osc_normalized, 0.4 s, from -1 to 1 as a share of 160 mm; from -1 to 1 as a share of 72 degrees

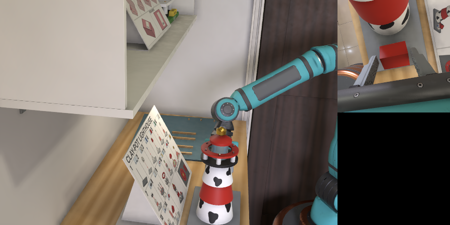R 367 514 847, -18 41 -90, 92 40 0, 65. Camera -151 1630 1557, 51 -78 -37, -83 -56 3

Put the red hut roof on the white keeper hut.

[-0.070, -0.047, 0.171, 0.000, 0.000, 0.000, -0.18]
